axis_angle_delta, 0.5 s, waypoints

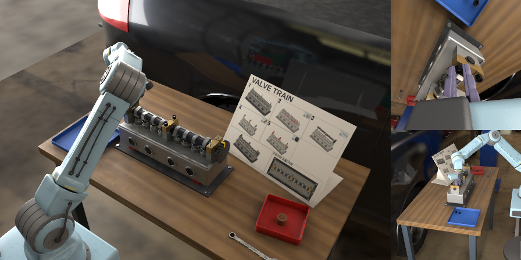R 573 198 190, 1 -1 -100, 71 71 0, 12. Base. Camera -224 -666 1030, 63 44 -64, 57 -82 0

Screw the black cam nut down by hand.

position: -0.3 0.4 0.0; rotation: 0.01 0.00 -1.00 54.8; gripper: 0.0
base: 0.0 0.0 0.0
